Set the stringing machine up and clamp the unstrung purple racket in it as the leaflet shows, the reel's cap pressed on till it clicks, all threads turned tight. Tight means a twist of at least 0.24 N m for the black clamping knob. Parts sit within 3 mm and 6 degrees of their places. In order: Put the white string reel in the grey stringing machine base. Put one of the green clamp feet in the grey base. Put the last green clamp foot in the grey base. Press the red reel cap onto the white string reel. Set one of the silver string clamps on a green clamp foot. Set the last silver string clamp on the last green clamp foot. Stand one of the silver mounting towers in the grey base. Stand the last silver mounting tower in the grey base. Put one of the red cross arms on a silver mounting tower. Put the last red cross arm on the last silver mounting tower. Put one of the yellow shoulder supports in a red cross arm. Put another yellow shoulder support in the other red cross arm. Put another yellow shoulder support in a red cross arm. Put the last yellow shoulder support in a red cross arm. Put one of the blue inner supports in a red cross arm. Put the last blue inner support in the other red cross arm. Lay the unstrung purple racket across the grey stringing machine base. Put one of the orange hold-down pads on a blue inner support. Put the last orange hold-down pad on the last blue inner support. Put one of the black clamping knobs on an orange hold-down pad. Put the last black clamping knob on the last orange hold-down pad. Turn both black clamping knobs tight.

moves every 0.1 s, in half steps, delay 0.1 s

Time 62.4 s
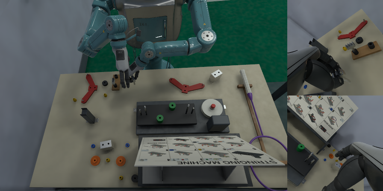C561 R468664365500600500500500400096t515488623i521606624m504606625e416662411 L467710390499600500591501542011t515467624i524441626m506440625e561664409

B506455535
B508446542
B509442546
B509441547
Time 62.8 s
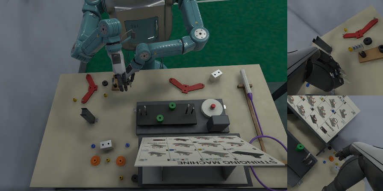C561 R464664360500600500510500401096t515488623i521606624m504606625e407662400 L461710385499600500586501551011t515467624i524441626m507440625e552664414

B508443545
B507449540
B506458534
B505469525
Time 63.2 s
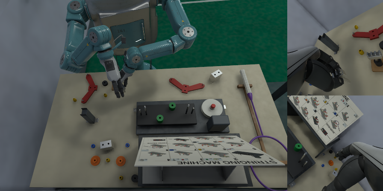C561 R458664352500600500524500403096t515488623i521606624m504606625e397662385 L452710376500600500578500563011t515467624i524441626m507440625e539664418

B502482514
hold
hold
hold
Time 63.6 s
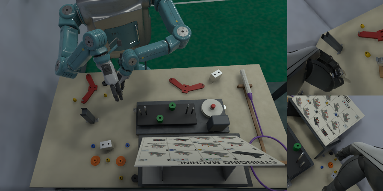C561 R457664349500600500529500404096t515488623i521606624m504606625e394662379 L449710373500600500575500567011t515467624i524441626m507440625e534664419

Lt503483494i498510496
hold
hold
hold
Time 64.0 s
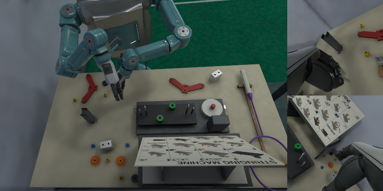C561 R457664349500600500529500404096t515488623i521606624m504606625e394662379 L450710373500600500575500567011t515467624i524442625m507441625e534664419

Lt503481493i498511496m499508496
hold
hold
L534494488500488500500
L569488475500476500500i497511496
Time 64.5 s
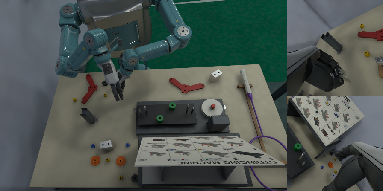C561 R457664349500600500529500404096t515488623i521606624m504606625e394662379 L450710373500600500575500567011t515467624i524442625m506441625e534664419

L592482467500470500500
L601480464500466500500
L606480464500464500500
L606480464500464500500e550482527
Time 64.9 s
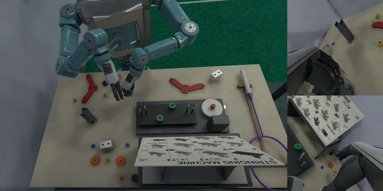C561 R457664349500600500529500404096t515488623i521606624m504606625e394662379 L467707367500600500559500580011t515467624i523441625m506441625e544663424

L606480461500464500500e544480526
L606480461500464500500e537482525
L605482462500464500500
L605480462500464500500
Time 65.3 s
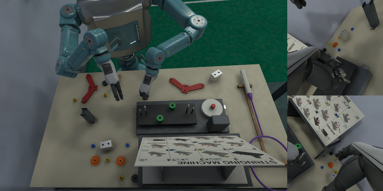C561 R457664349500600500529500404096t515488623i521606624m504606625e394662379 L489703359499600500536501593011t515467624i523441625m506441625e554659430

L605482462502464499500
L601482464499466498500
L586484470499470498500
L570486477500476500500
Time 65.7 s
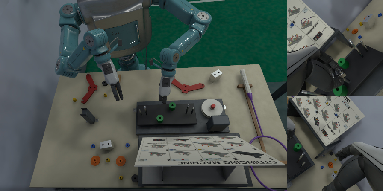C561 R457664349500600500529500404096t515488623i521606624m504606625e394662379 L511699351499600500511500599011t515467624i523441625m506441625e559657434

L538492486500486500500
L513498495
hold
hold
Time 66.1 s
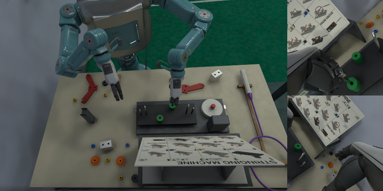C561 R457664349500600500529500404096t515488623i521606624m504606625e394662379 L521698348499600500500500600011t515467624i523441625m506441625e560656435

hold
hold
hold
L498500501
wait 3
L501512502t502481493i498512495m500508497
L504522503499498503500
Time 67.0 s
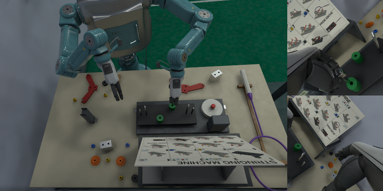C561 R457664349500600500529500404096t515488623i521606624m504606625e394662379 L521698348500600500500500600011t515467624i523441625m506441625e560656435

L504522503e505506504
L503514501
L499508498
L500508500
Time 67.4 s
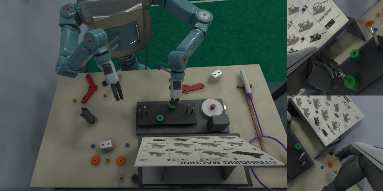C561 R457664349500600500529500404096t515488623i521606624m504606625e394662379 L521702349498600499499501600010t515466624i523441625m507440625e561658435

L498506501
hold
hold
hold
